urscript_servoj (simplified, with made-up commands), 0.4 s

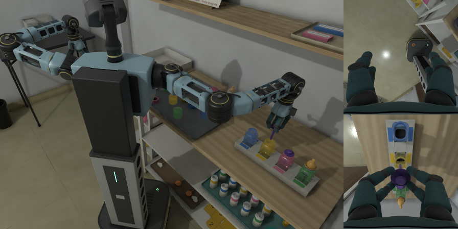R joints 92 137 -82 81 87 -99 -16, 31 -709 211, 0 0 -100, 76 -65 0, 23, tips 19 -20 130, 19 19 130, -19 19 130, -19 -19 130. L joints 21 107 -2 128 -65 95 -54, 328 341 290, 0 0 -100, 0 -100 0, 112, tips 19 66 131, 19 -66 131, -19 -66 131, -19 66 131. Torso joints 721. Base. Camera -808 -388 893, 77 13 -62, 17 -99 0
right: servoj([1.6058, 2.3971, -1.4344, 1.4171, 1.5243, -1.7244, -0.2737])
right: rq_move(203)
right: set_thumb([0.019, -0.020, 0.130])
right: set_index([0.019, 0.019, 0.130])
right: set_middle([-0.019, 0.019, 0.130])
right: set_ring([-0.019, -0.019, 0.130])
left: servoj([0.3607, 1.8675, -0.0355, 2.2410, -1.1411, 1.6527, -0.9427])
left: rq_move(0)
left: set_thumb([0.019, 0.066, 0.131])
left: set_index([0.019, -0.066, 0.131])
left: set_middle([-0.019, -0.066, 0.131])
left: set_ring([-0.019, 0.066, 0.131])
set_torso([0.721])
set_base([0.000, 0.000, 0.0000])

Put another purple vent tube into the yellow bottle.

right: servoj([1.6230, 2.4040, -1.4748, 1.4333, 1.5153, -1.6941, -0.2648])
right: rq_move(237)
right: set_thumb([0.018, -0.016, 0.129])
right: set_index([0.020, 0.010, 0.127])
right: set_middle([-0.018, 0.012, 0.128])
right: set_ring([-0.018, -0.011, 0.127])
left: servoj([0.3596, 1.8678, -0.0343, 2.2411, -1.1409, 1.6527, -0.9423])
set_base([0.000, 0.000, 0.0001])
